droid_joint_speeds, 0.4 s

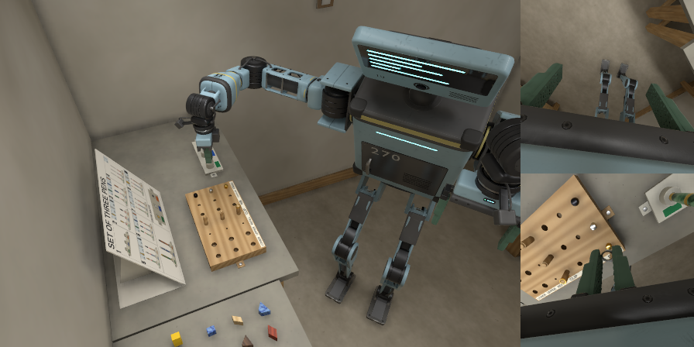R joints 112 97 -81 104 -88 95 -116, 357 -580 170, 0 0 -100, -85 -53 0, 15. L joints 142 34 -79 86 -68 115 -120, 484 193 412, 0 0 -100, 0 -100 0, 110. Torso joints 412. Base. Camera 1069 91 988, -61 -40 -68, -53 85 -2

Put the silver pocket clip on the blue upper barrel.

[0.21, 0.38, 0.01, -0.24, -0.03, 0.23, -0.62, 0.89, -0.01, 0.00, 0.00, 0.00, 0.00, 0.00, 0.00, 0.00, 0.002, 0.000, 0.000, 0.000]
